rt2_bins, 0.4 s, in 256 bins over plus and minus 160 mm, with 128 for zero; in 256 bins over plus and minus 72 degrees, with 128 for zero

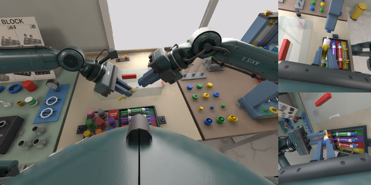R 379 -15 1021, 1 71 -70, 0 -70 -71, 11. L 375 40 975, 0 -70 -71, -100 -1 0, 15. Base. Head 0 52. Camera 104 0 1312, 62 0 -79, 0 -100 0

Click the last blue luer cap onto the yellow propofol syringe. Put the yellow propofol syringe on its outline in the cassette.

0 125 133 119 128 128 128 255 128 128 128 128 128 128 255 128 128 128 128 128
